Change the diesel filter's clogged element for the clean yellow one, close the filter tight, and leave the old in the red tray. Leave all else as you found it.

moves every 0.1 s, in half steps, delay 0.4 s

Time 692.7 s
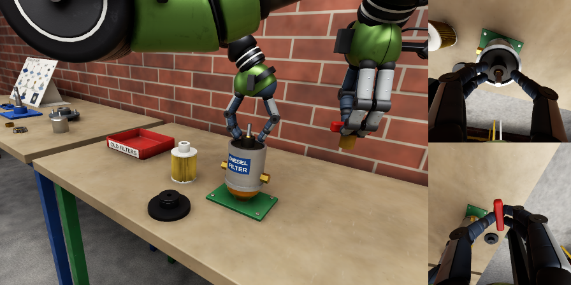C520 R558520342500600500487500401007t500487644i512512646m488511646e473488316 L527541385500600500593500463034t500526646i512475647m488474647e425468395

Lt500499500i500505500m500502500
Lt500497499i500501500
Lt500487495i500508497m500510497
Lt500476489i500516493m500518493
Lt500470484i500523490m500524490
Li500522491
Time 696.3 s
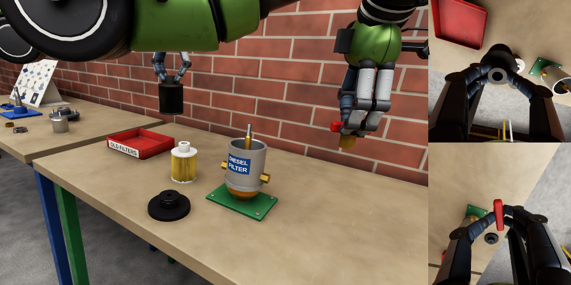C520 R558520342500600500487500401007t500487644i512511646m488511646e473488316 L469517439498600501593503463020t500517644i512481646m488480646e383497412

L420580570
L435592557
L456590538
L475580521
L488552509
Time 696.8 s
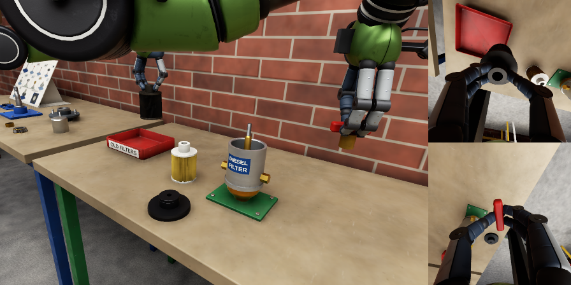C520 R558520342500600500487500401007t500487644i512511646m488511646e473488316 L450529457497600501593503463020t500517644i512481646m488480646e370501412

Lt500475488i500523490
hold
hold
Rt500523489m500476487
hold
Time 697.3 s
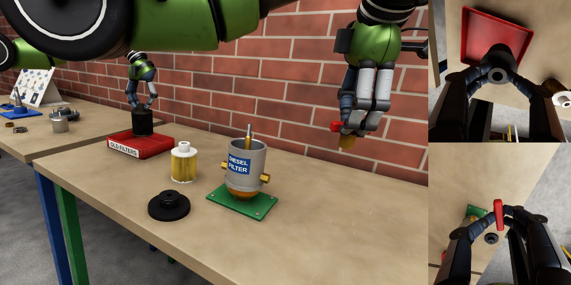C520 R558520342500600500487500401007t500487644i512511646m488511646e473488316 L444544462497600501593503463020t500517644i512481646m488480646e366502411

L496506498
L498522500
L498540500
L498554500
L496556500
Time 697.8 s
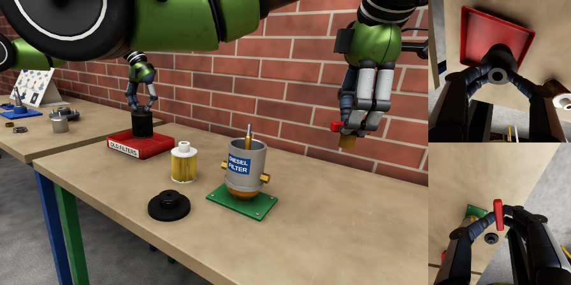C520 R558520342500600500487500401007t500486644i512511646m488511646e473488316 L444544462497600502593503463020t500518644i512481646m488480646e366502410

L496548500
L496534500
hold
hold
hold
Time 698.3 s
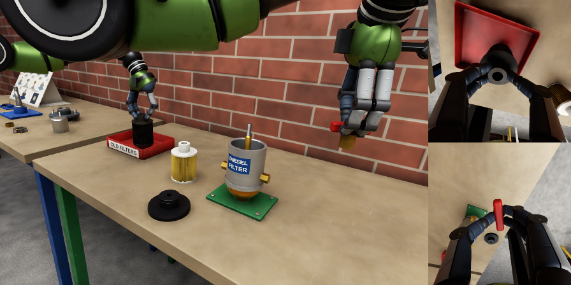C520 R558520342500600500487500401007t500486644i512511646m488511646e473488316 L444553462497600501593503463020t500518644i512481646m488480646e365502410

Lt500481492i500518493m500519493
L498498500t500493498i500506498m500507498
L498496500t500501500i500499500m500499500
Lt500502500i500498500m500498500
Lt500503500i500497500m500497500
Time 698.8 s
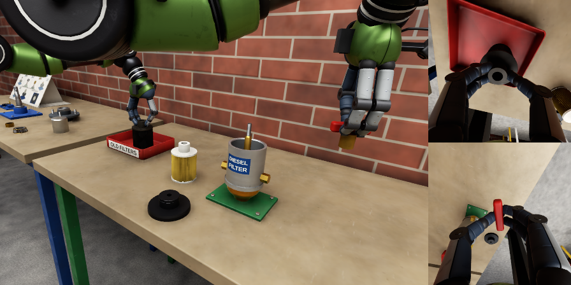C520 R558520342500600500487500401007t500486644i512511646m488511646e473488316 L444557462497600502593503463021t500518644i512481646m488480646e365502410

L498494498t500503500i500496500m500496500
L502476494t500513500i500488500m500488500
L509458484t500514500i500488500
L526442465
L543438442t500505500
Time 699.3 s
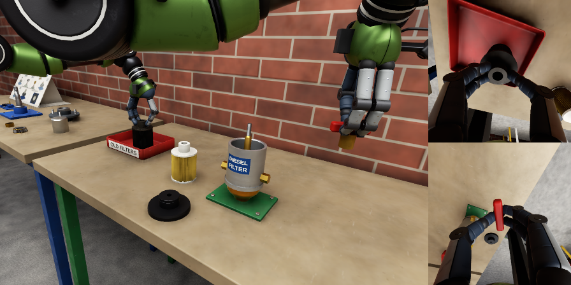C520 R558520342500600500487500401007t500486644i512511646m488511646e473488316 L444556462497600502593503463029t500522645i512477646m488476647e365502410

L560446421
L569458409498500498500
L573470406
L575478404
L575482402498500498500
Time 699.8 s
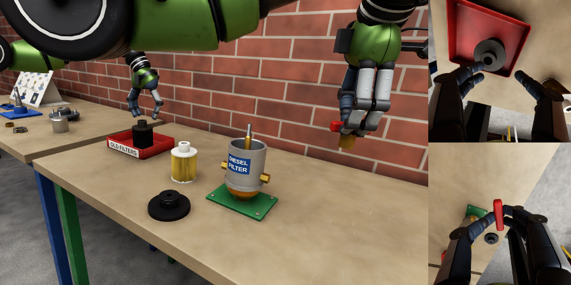C520 R558520342500600500487500401007t500486644i512511646m488511646e473488316 L451546454497600502593503463053t500536645i512465646m488465647e367502409

L577486402498500496500
L577488402
L575492402
L575502404498500496500
L569514409
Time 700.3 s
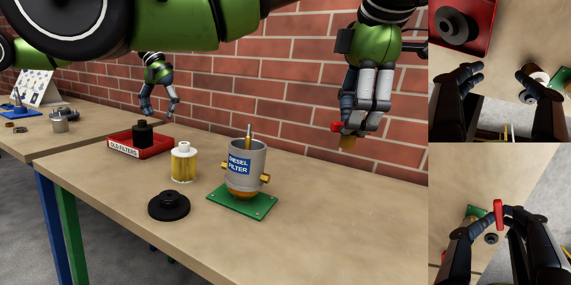C520 R558520342500600500487500401007t500486644i512511646m488511646e473488316 L468541433498600501593502463054t500536645i512465646m488465647e373501406

L554528429
L535538452
L515530477
hold
L498504500
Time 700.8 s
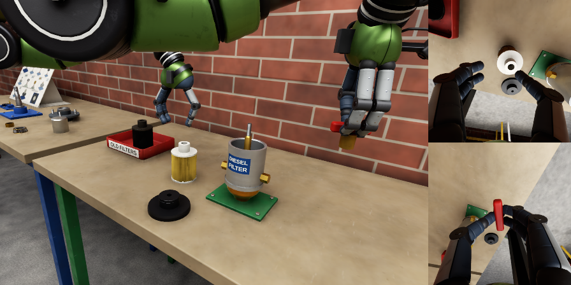C520 R558520342500600500487500401007t500486644i512511646m488511646e473488316 L484543412499600500593501463054t500536645i512465646m488465647e383498403

L496500500
hold
hold
L502510502t500495500i500505500m500505500
L504524504
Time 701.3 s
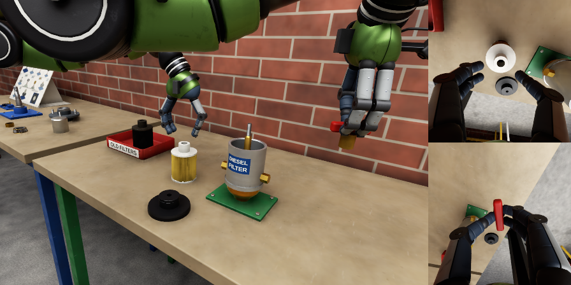C520 R558520342500600500487500401007t500486644i512511646m488511646e473488316 L486547411500600500593500463054t500536645i512465646m488465647e384498403

L504542506i500505500m500505500
L502550506t500496500i500505500m500505500
L500546504t500496500i500505500m500505500
L500534502t500496500i500505500m500505500
L498518500t500496500i500505500m500505500
Lt500496500i500505500m500505500
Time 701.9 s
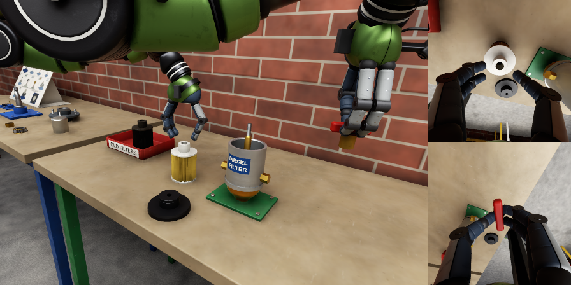C520 R558520342500600500487500401007t500486644i512511646m488511646e473488316 L487551411500600500593500463044t500531645i512470647m488470647e385498403

Lt500496500i500505500m500505500
L496500500t500496500i500505500m500505500
Lt500496500i500505500m500505500
Lt500496500i500499500m500505500
Lt500501500m500502500
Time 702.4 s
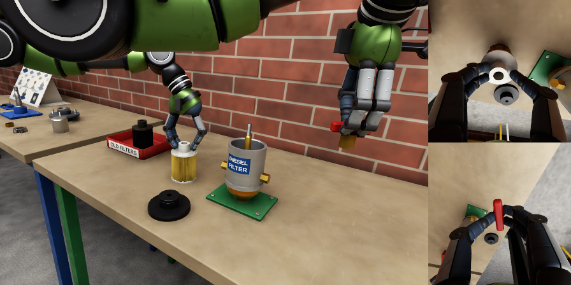C520 R558520342500600500487500401007t500486644i512511646m488511646e473488316 L487557411500600500593500463031t500525645i512477647m488477647e385498403

Lt500490497i500509497m500508497
Lt500481492i500517494m500515494
Lt500486495i500512497m500511496
Lt500485494i500513496m500512495
L498494500t500483493i500515495m500514495
L498472500502500504500t500482492i500516494m500515494
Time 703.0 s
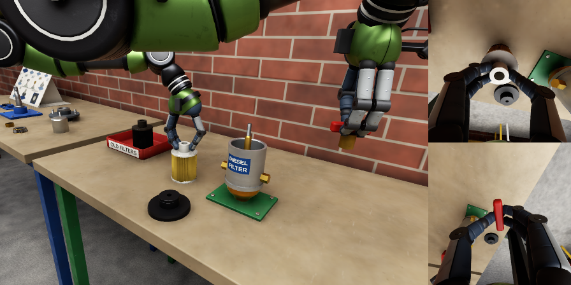C520 R558520342500600500487500401007t500486644i512511646m488511646e473488316 L487557411500600500593500463023t500521645i512480646m488482647e385498403

L498444500502500506500
L504408496t500482493
L508384492i500517494
L519372485t500480492i500519493m500517493
L529368477t500477490i500521492m500520492
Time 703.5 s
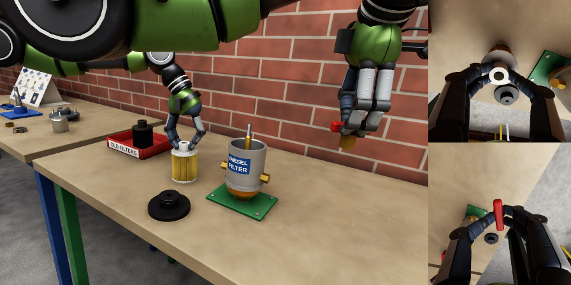C520 R558520342500600500487500401007t500486644i512511646m488511646e473488316 L487555411499600501593501463021t500520644i512481646m488483646e386497403

L544374468t500475488i500523491m500522491
L558382461i500523490
L571394452
L581404446
L587414440
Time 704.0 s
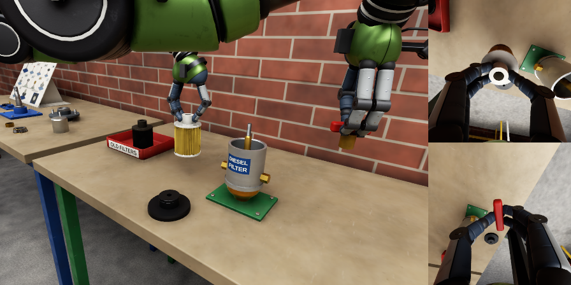C520 R558520342500600500487500401007t500486644i512511646m488511646e473488316 L491531409497600501593503463021t500520644i512481646m488483646e394494403

L593422437500500500500
L596432433
L595442435
L581470444
L560496457
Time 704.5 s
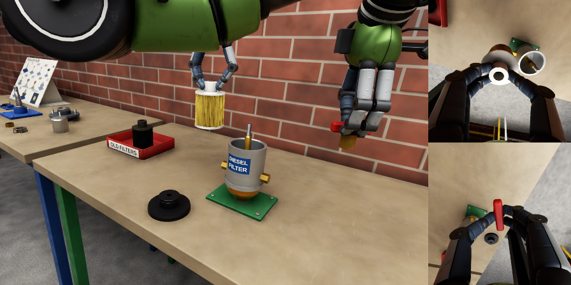C520 R558520342500600500487500401007t500486644i512511646m488511646e473488316 L510509396497600501593504463021t500519644i512481646m488483646e413481399

L531508476
hold
L500500498
hold
hold
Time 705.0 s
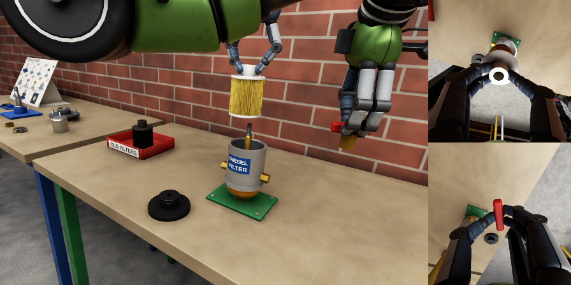C520 R558520342500600500487500401007t500486644i512511646m488511646e473488316 L526503386496600501593504463021t500519644i512481646m488483646e427466394

hold
L496500500
Rm500477488 L496502500502500500500
L496512500
L496520500
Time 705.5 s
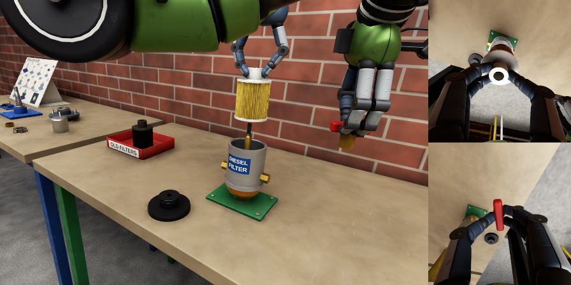C520 R558520342500600500487500401007t500486644i512511646m488511646e473488316 L527504385497600501593503463021t500519644i512481646m488483646e427466394

L496532502
L494544502
L494564502
L496582500
L496596500
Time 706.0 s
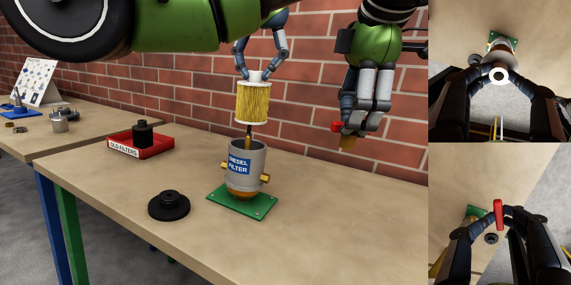C520 R558520342500600500487500401007t500486644i512511646m488511646e473488316 L527508385497600502593504463021t500519644i512481646m488483646e427466394

L496602500
L494602500
L496598500
L496580502
L496560502
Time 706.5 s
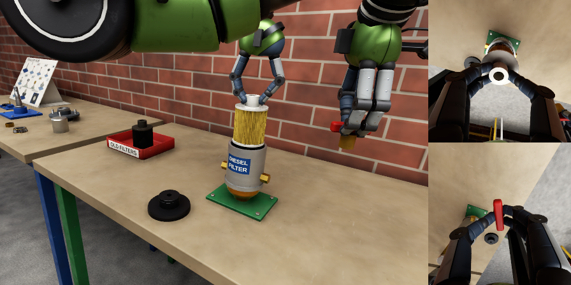C520 R558520342500600500487500401007t500486644i512511646m488511646e473488316 L527523385496600502593504463021t500519644i512481646m488483646e426467394

L494534502
L494514500
hold
hold
hold
